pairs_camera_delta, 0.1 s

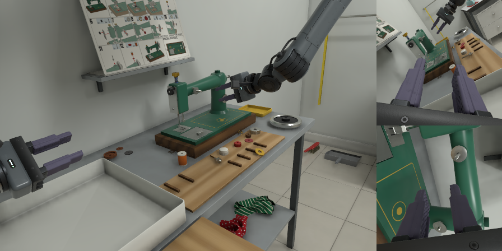R 124 -118 985, -66 15 74, -31 -95 -9, 30. L -243 45 546, 68 -31 67, 58 78 -22, 38. Base. Camera 449, -7 -93 -36

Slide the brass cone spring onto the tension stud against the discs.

R: position x=+13 y=+2 z=+0 rotation rx=+0.9 ry=+0.3 rz=-9.2 | L: position x=+0 y=+0 z=+0
